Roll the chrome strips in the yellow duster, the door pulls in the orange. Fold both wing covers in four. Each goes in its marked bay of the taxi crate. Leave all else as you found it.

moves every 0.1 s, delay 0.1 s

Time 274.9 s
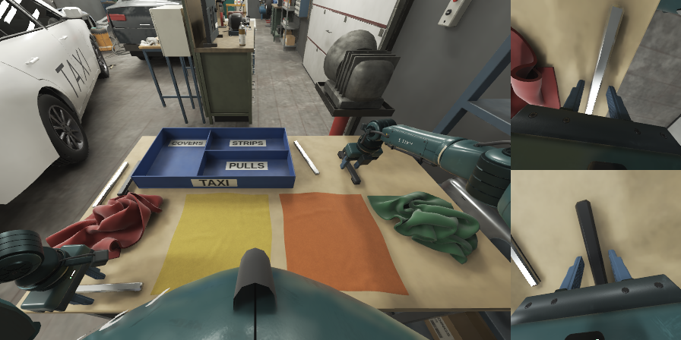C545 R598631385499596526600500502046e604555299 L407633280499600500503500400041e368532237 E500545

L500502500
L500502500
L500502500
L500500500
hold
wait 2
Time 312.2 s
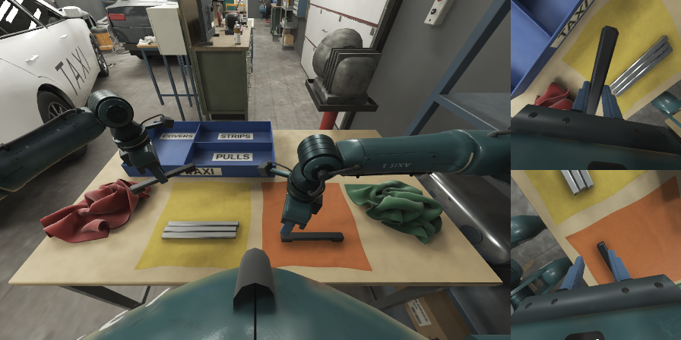C545 R525606310488599502532502595044e604545300 L442601342510599506548500412023e385560283 E500545

R546495499498515496496e533491472 L549507492500514501500
R546496499499516496500 L549507491500514501500e525506523
R545496499499516497500 L549507491499514501500
R544496498498516497500 L549506492500514501500
R543496497498516496496 L548507492500514501500
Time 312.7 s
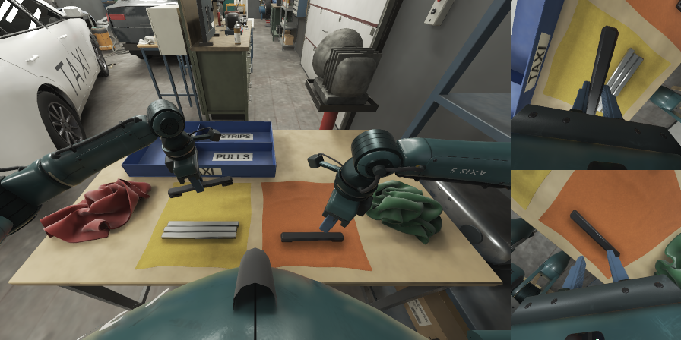C545 R552603309495600502561502580040e624541280 L470606336510600502521500402023e402566297 E500545

R541497496499515496500 L548507492500514500500
R539497495499515497500 L549507491500513500500
R537497495499516498500 L549506491500511501500
R534498495499516498497 L549507492500508501500
R532498494499516499500 L549507492500504500500
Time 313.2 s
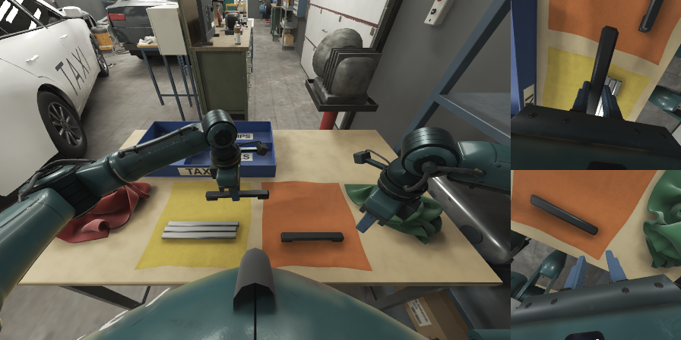C545 R573602306500600500581500558033e633541261 L497610331508600500499500400023e423569307 E500545

R529499493500516500500 L548507492
R527499491500516500500 L549506492
R526500491500516499500 L549506492
R525500491500516499500 L549506492
R525500490500516500496 L549507491
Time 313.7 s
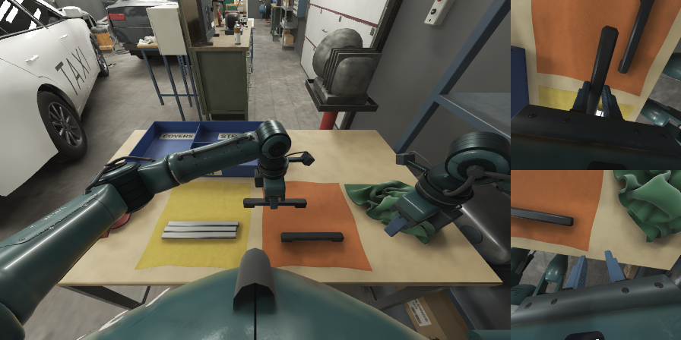C545 R586601302500600500594500534033e637541248 L520613327508600500498500400023e441570310 E500545

R524500490500516500500 L548507491
R524500490500516500500 L547509492
R521500491500514500500 L539514494e536498494
R518500492499512500500 L529519495
R514500494499510500500 L515520498
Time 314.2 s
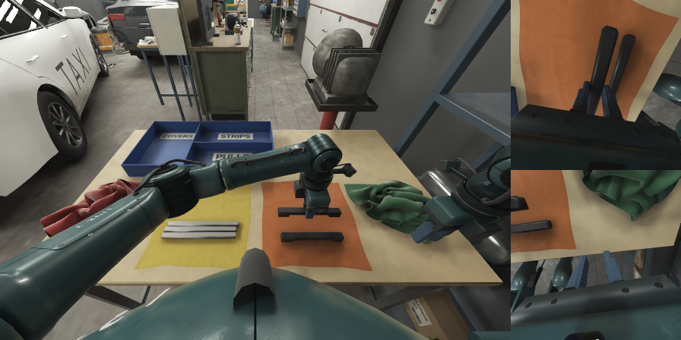C545 R599601296500600500600500505029e637541231 L545620322508600500498500400023e467570306 E500545

R510500496500507500500 L504517499
L500510500
hold
R500500500
hold
L499500500
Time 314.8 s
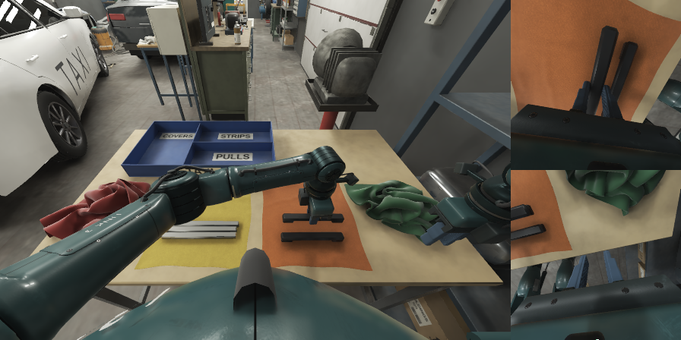C545 R602601295500600500600500499029e637541229 L546624322509600500498500400023e468572305 E500545

L499506500
L499512499
L498515498
L498514498
L499508499
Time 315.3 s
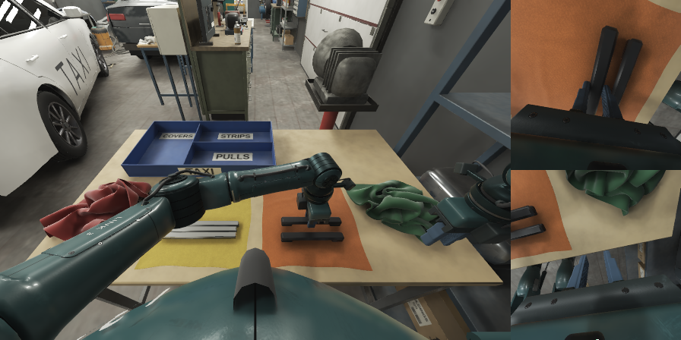C545 R602601295500600500600500499029e637541229 L545630321509600500498500400023e468575304 E500545

hold
hold
L500500500500500500510
L500500500500500500506
hold
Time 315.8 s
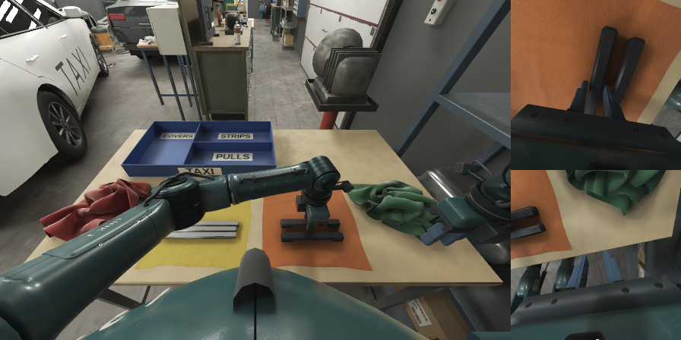C545 R602601295500600500600500499029e637541229 L545631321509600500498500400032e468575304 E500545

hold
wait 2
L500493500
L500487500500500501514
L500485499
L501487497499500500529
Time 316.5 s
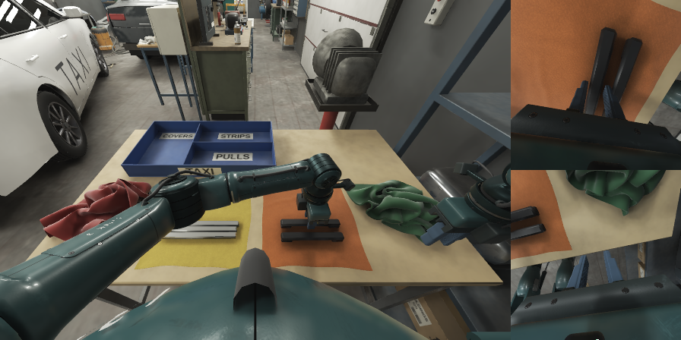C545 R602601295500600500600500499029e637541229 L545627321508600500498500400037e468573305 E500545

L500492495
L500497494500500500530
L500499494
L500501495500500500522
L500507495
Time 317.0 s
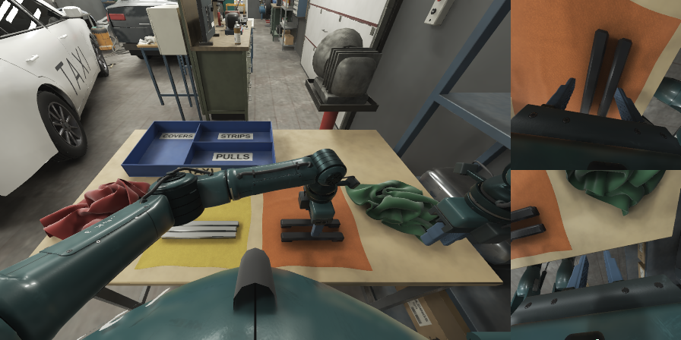C545 R602601295500600500600500499029e637541229 L545624319508600500498500400082e467573305 E500545

L500513496
L500516498
L500515500
L500510500
hold
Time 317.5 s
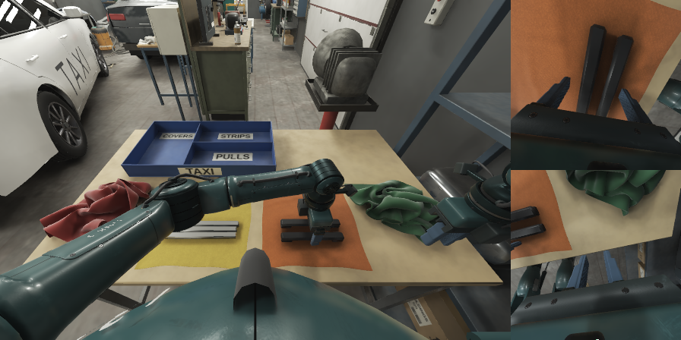C545 R602601295500600500600500499029e637541229 L545631317508600499498500400090e467577303 E500545

hold
hold
L500500500500500500493
hold
hold
hold
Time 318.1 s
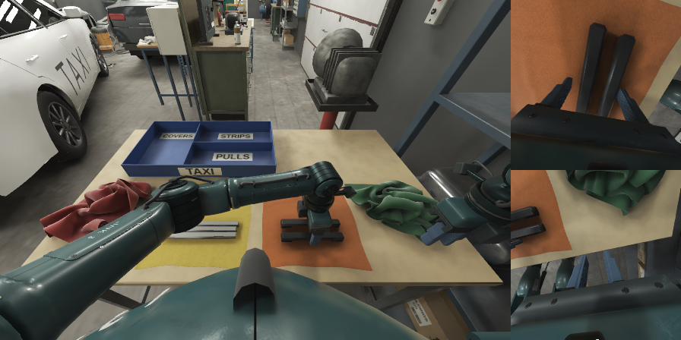C545 R602601295500600500600500499029e637541229 L545631317508600500498500400083e467577303 E500545

L500500500500500500492
hold
hold
hold
L500500500500500500493
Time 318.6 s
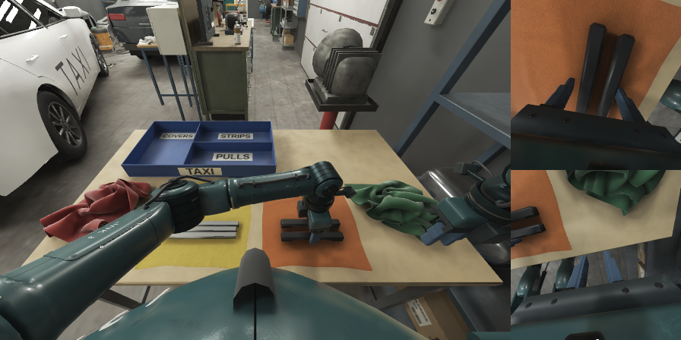C545 R602601295500600500600500499029e637541229 L545631317508600499498500400075e467577303 E500545

hold
hold
hold
L500500500500500500493
hold
hold
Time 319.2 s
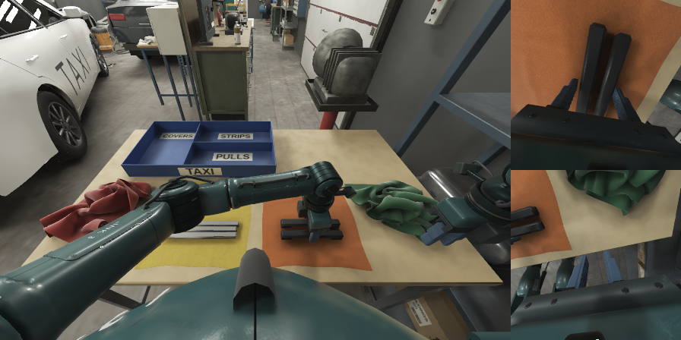C545 R602601295500600500600500499029e637541229 L545631317508600499498500400061e467577303 E500545

hold
L500500500500500500493
hold
hold
hold
L500500500500500500493
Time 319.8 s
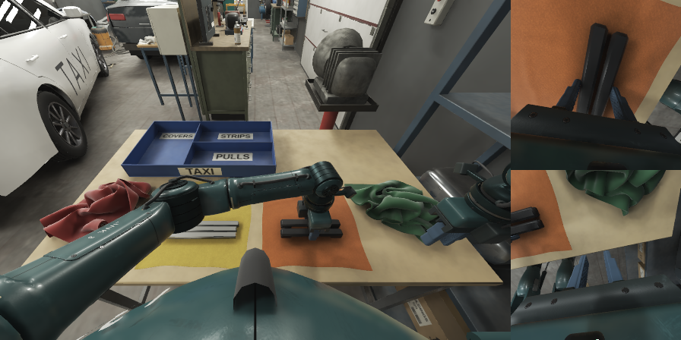C545 R602601295500600500600500499029e637541229 L545631317508600499498500400054e467577303 E500545

hold
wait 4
L500500500500500500510
hold
hold
hold
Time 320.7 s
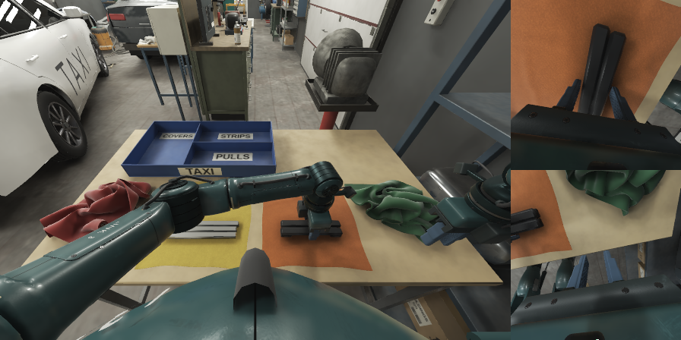C545 R602601295500600500600500499029e637541229 L545631317508600499498500400058e467577303 E500545

hold
hold
R499501500 L500493500
R497503500 L499484500
R494504499 L496475498
R492505499 L494472495500498500497
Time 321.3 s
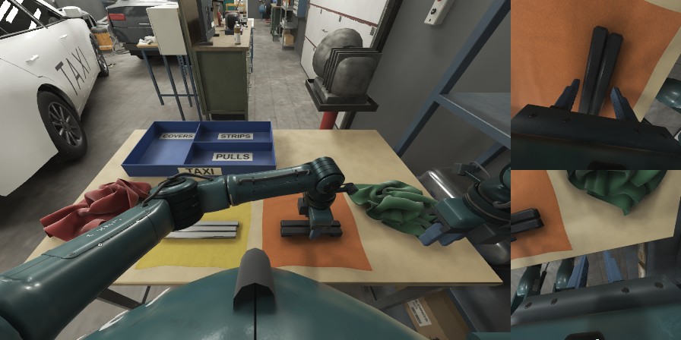C545 R601602295500600500600500499029e637541229 L545627317508600500498500400058e467575304 E500545

R491507499 L492478494500493500500e492492506
R490508499 L492489494500487501497
R490508499500501499500 L491495494499483501500
R490508499 L490497493499483501500
R490508499500500500500 L489497492499483501500
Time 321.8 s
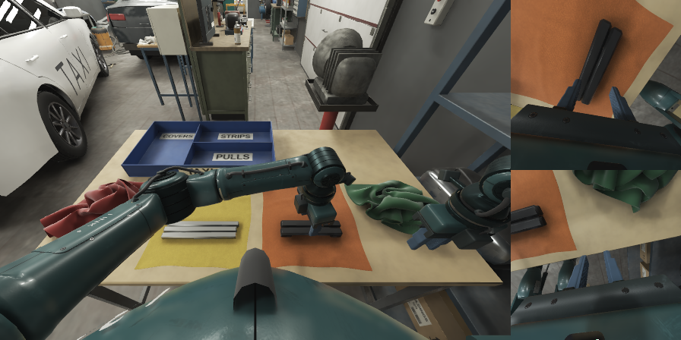C545 R596606294500600500600500498029e638541232 L541619314508600501519499402053e463574306 E500545

R490508499 L489498492499483501495
R490508499 L489499492499483501500
R490508499 L488499491499483502500
R490509498 L487499490500482502500e490501501
R490509499 L487499491500482501495e488494505
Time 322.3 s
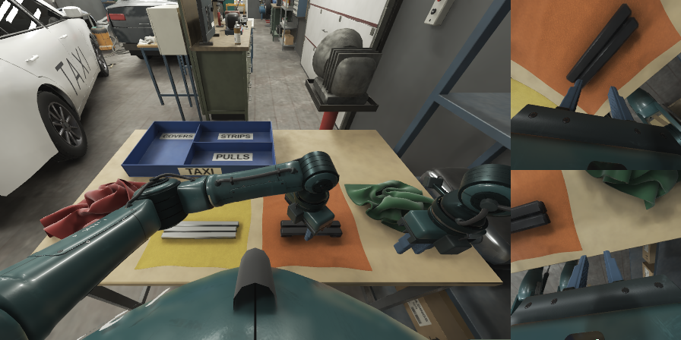C545 R590611294500600500600500498029e638542237 L534618309505600501549499413048e459577305 E500545

R490509499 L487499491499483501500e488492506
R491509499 L488499491499483501500e489493505
R491509499 L488499491499483501500e490497502
R491509499 L488499491499483501496e490497502
R491509499 L488500491499483501500e490494504
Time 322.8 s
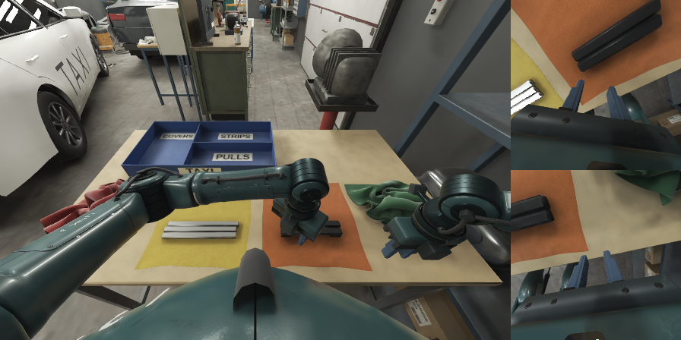C545 R585616293500600500600500498029e637543242 L527617305503600501574499433039e453575307 E500545

R490509498 L489500492499482501497e490493504
R490509499 L489501492499482501500e492497501
R490508499 L490502492499483501500e493502499
R491509499 L489504490500483501500e491501500
R491509499 L488506490500483501496e489498501
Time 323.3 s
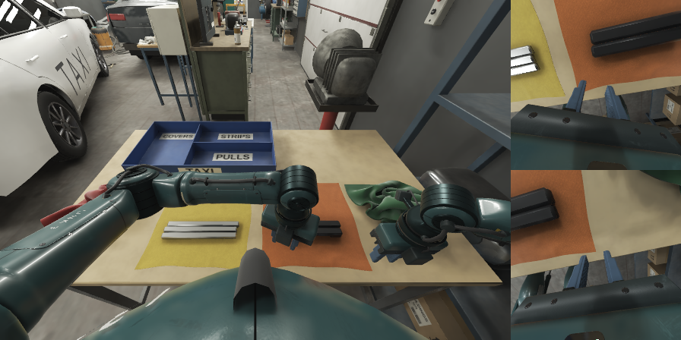C545 R579621293500600500600500498029e637545249 L521618299500600500593500463036e447573309 E500545

R491509499 L488510489500483500500e489502499
R491509499e497501513 L490514489500483500500
R492508499 L491515490500484500500
R493506500 L493513493500487500500
R494506499 L495510494500490500500
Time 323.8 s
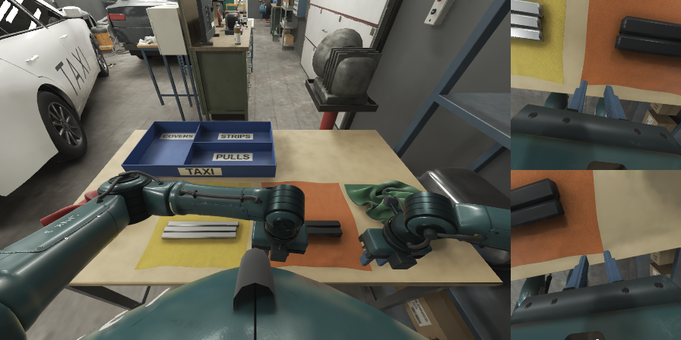C545 R575625292500600500600500498029e635546255 L515625294500600500600500492032e442577306 E500545

R496504499 L497507496500493500497
L498504498500497500497
hold
hold
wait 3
R499506502 L501506500
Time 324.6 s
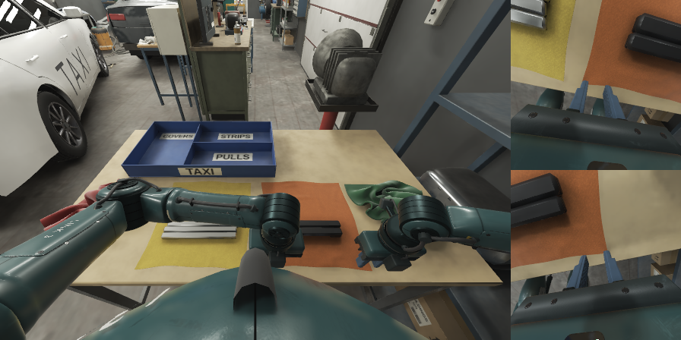C545 R574626292500600500600500498029e635546256 L514626293500600500600500498029e441579306 E500545

R498512503 L501512500
R498515504 L501515500
R499514504 L500514500
R499508502 L500509500499500500500
L500503500
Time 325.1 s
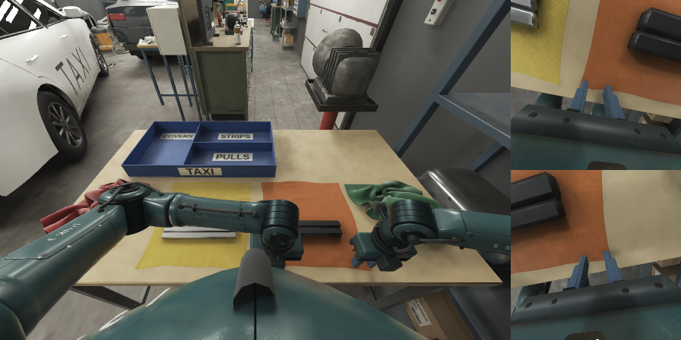C545 R573633294500600500600500498029e634549260 L515633293500600500600500498029e441581304 E500545

R500500500
hold
hold
R500501500 L500501500
R500502500 L500502500
R500503500 L500503500
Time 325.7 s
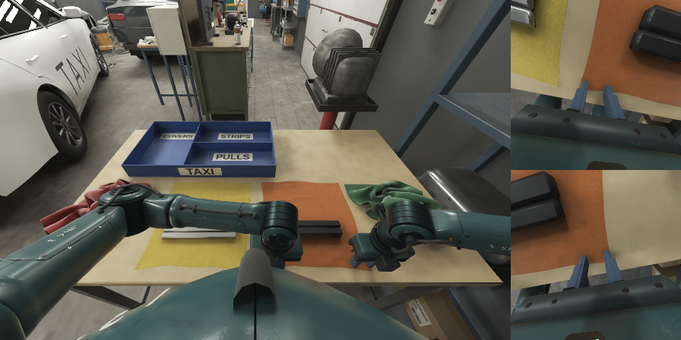C545 R573633294500600500600500498029e634549260 L515633293500600499600500498029e441581304 E500545

R500503500 L500503500
R500503500 L500503500
L500504500
L500504500
hold
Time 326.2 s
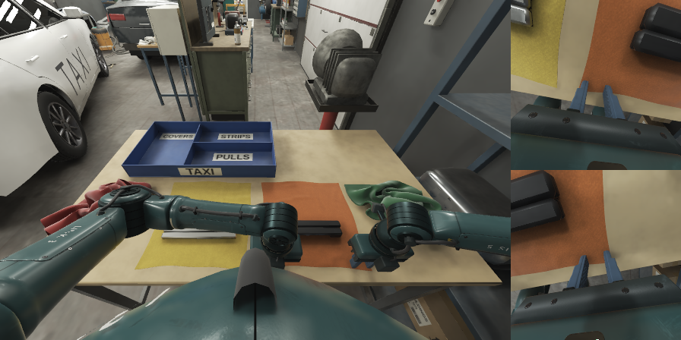C545 R573634294500600500600500498029e634549260 L515634293500600500600500498028e441582304 E500545

hold
L500503500
hold
R500502500500500500497 L500502500500499500497
R499502500
R498502500500500500494 L501502500500500501497
L502503500
R499503500500500500496 L502503500500500500496
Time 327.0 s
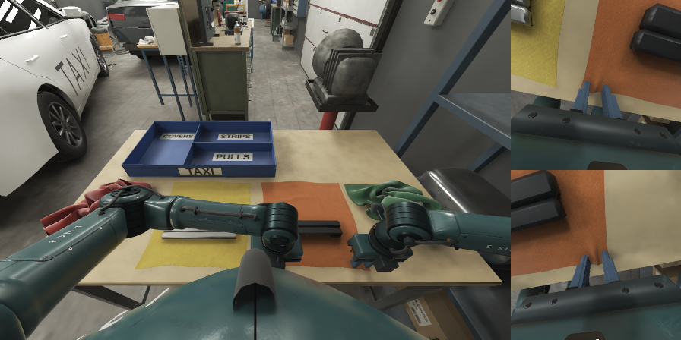C545 R573633294500600500600500498023e634549260 L515634293500600500600500499023e441582304 E500545

R498503500
R498502500499500500496 L501502500500500500496
L502503500
R499502500500500500496 L502503500500500501496
R498503500 L502502500
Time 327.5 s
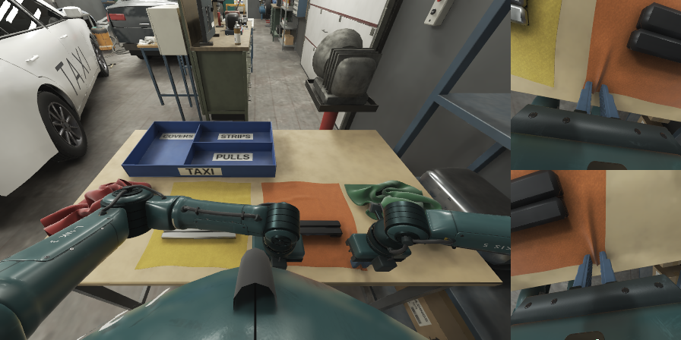C545 R572633294500600500600500498012e633549261 L516634293501600500600499499012e442582304 E500545

R498503500500500500497 L502502500500500500497
R498502499 L502503500
R499502499500500500497 L501503500499500500497
R498503500 L502503500
R498503500 L502503500
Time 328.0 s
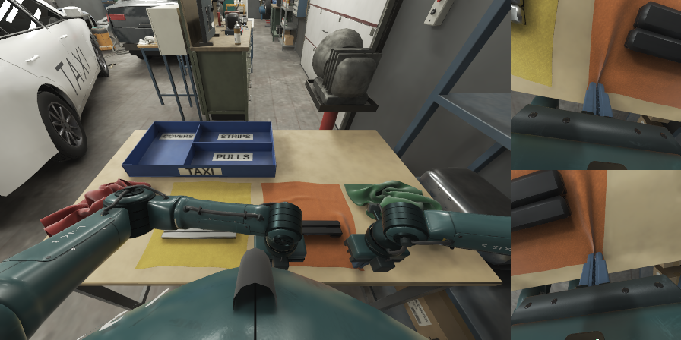C545 R571633294500600500600500498002e633550262 L517634293501600499600499499002e443582304 E500545

L502503500
R498502500 L502503500
hold
hold
R500503499
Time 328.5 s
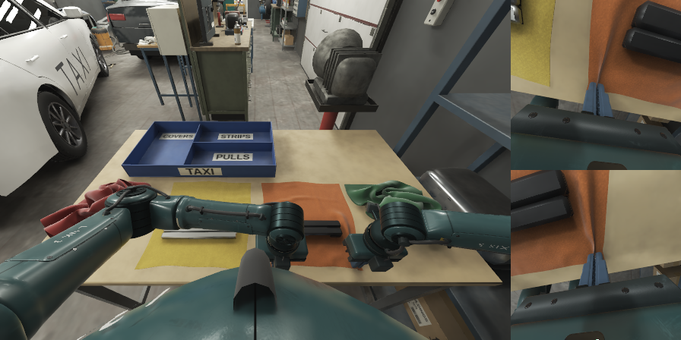C545 R570633294500600500600500498002e632550263 L518634293500600499600500499002e443582304 E500545

L501502500
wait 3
R500500500499500500500 L500500500
R500497500498500500500 L500496500
R500492502498500500500 L500491501499500500500
R500488502498500500500 L500487502498500500500
R500485504497500501500 L500485503497500500500
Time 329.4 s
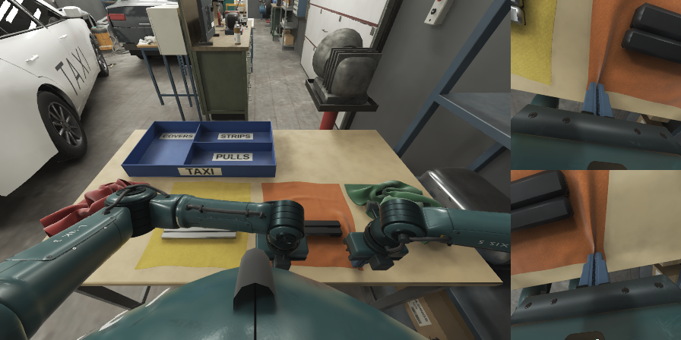C545 R570632294500600498600500498002e632549263 L518632293500600499600500499002e443581304 E500545

R500484506496500501500 L501484504497500500500
R500485508495500500500 L501484507495500500500
R500486509494500500500 L500485509494500500500
R500487511493500500500 L499487511493501500500
R500488512493500500500 L500488511492501500500
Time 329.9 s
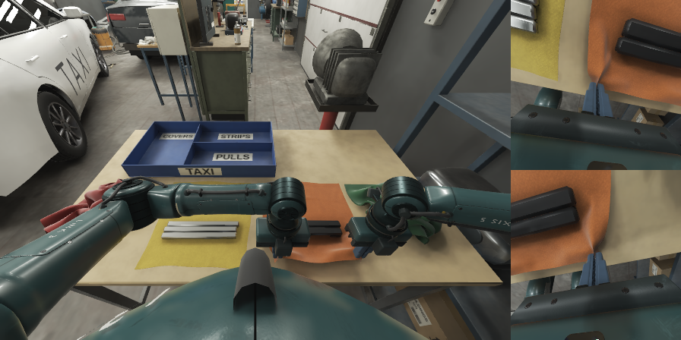C545 R570624297499600490600500499002e632547265 L518624296500600491600500499002e444578306 E500545

R500490513492500500500 L500490513492500500500
R500491514492500500500 L500491513493500500500
R500493515492500499500 L500493514493500500500
R500494515492500499500 L500494515492500500500e503488506
R500496516493500500500 L500495516492500500500e503483508
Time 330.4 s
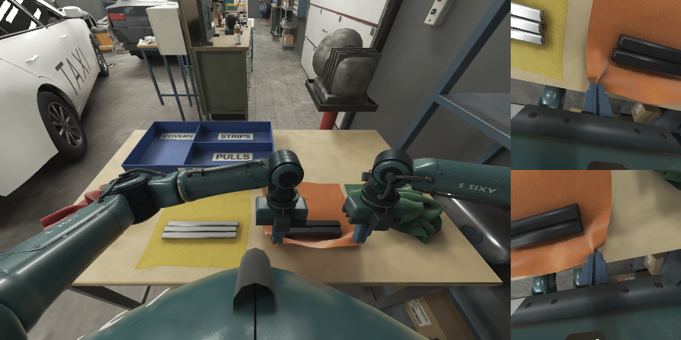C545 R570618305499597476600500498002e628546273 L518619303500597478600500498002e445576307 E500545

R500498516493500500500 L500496516492499500500e504487506
R501499516492500500500 L500499515492499500500
R500500516492500500500 L500501516492500500500
R500503516493500500500 L500502516493501500500
R500505516493500500500 L500504515493500500500
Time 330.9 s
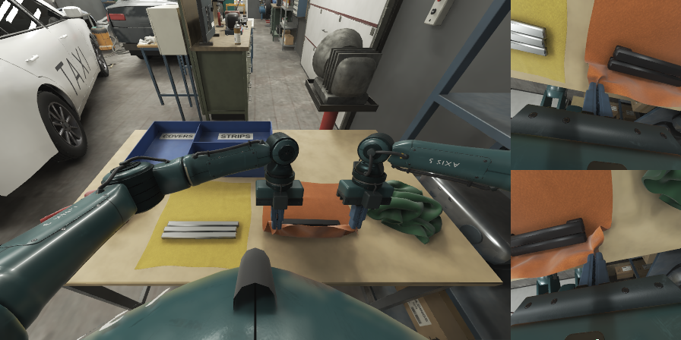C545 R570617313499593462600500498002e622547282 L518617312499593463600500499002e447570310 E500545

R501506515493500500500 L500506515493500500500
R500508514493500500500 L500507514493500500500
R500510513493500500500 L500509513493500500500
R500511512494500499500 L499511511493500500500
R501512509494500499500e485506512 L500512508494500500500
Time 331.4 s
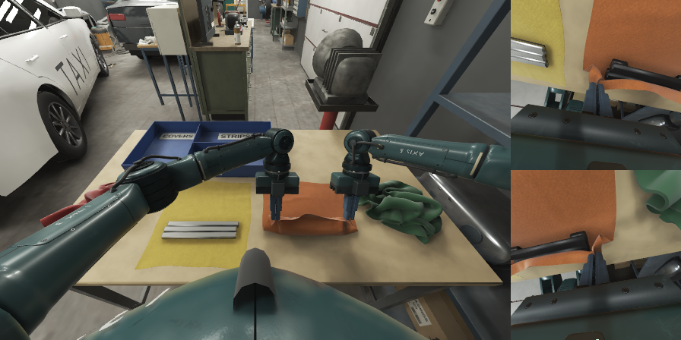C545 R570621322499586449600501498002e612551293 L518621321499586449600500498002e456570309 E500545

R501512506495500500500e487505510 L500512506495500500500
R501509503496500500500 L500509504497500500500
R500506502 L500506502498500500500
R500503501499500500500 L500503501
hold
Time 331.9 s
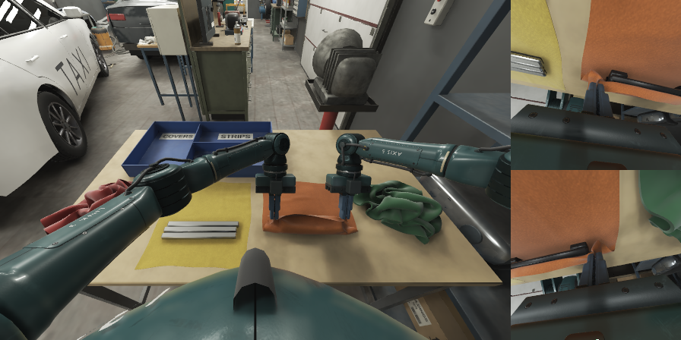C545 R571626324499582442600500498002e608553296 L518626323499582443600500498002e461570308 E500545

hold
hold
R500501502499500500500 L500501502499500500500
R500501503497500500500 L500502503497500500500
R500501504495500500500 L500502504496500500500
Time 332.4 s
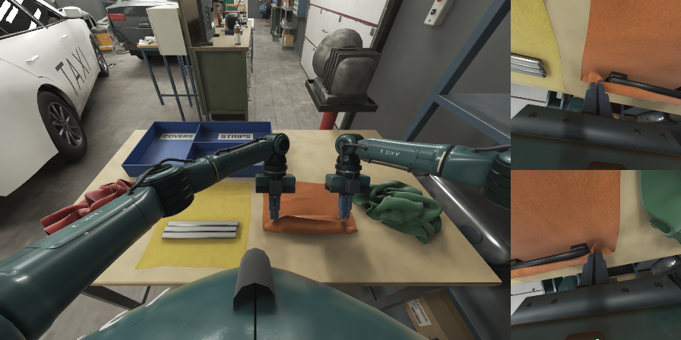C545 R571626325499580441600500498002e607554297 L518627324499581442600500498002e463570308 E500545

R500501505493500500500 L500502505496500500500
R500502506492500499500 L500502506496500500500
R500502506493500499500 L500502506495500500500
R500501505494500500500 L500502504496500500500
R500501503496500500500 L501502503498500500500
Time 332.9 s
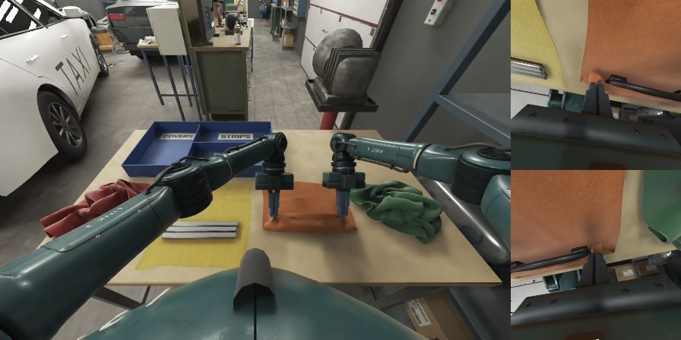C545 R571627327499573432600500498002e600557301 L518628327499576435600500498002e472568306 E500545

R500501502498500500500 L500501502499500500500
hold
hold
hold
hold
R501500500501500500506 L499500500500500500506
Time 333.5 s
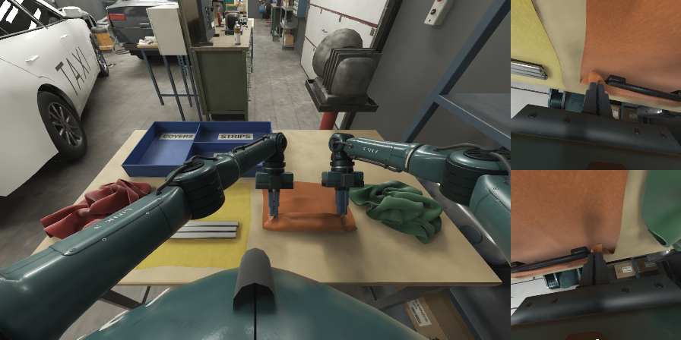C545 R571627328499571429600500498002e596558303 L519628327499576434600500498002e478565304 E500545

R503500500502500500518 L497500500501500500518
R505500500502499500500 L495500501503500500500
R506499501503499500517 L494499501504499500526
R505498503506500500500 L494498503506500500500
R504497506509500500500 L495497506508500500527
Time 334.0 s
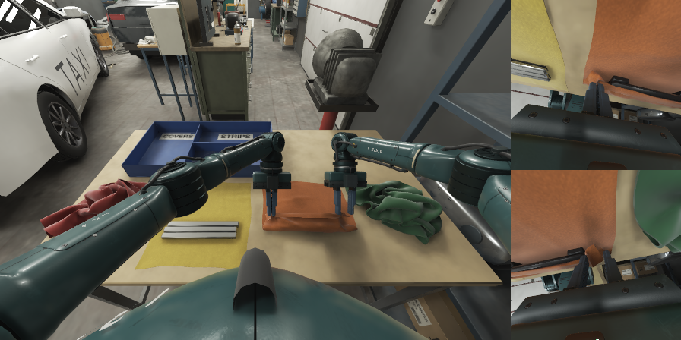C545 R573627329499575434600500499029e600556301 L516627328499579439600500498009e467568307 E500545

R502496509511500500500 L498496509510500500500
R500495511512500500500 L500495511511500500512
R500493512513500500500 L500493512512500500500
R501491512513500500500 L500491513513500500500
R500490512514500500500 L500490513513500500500
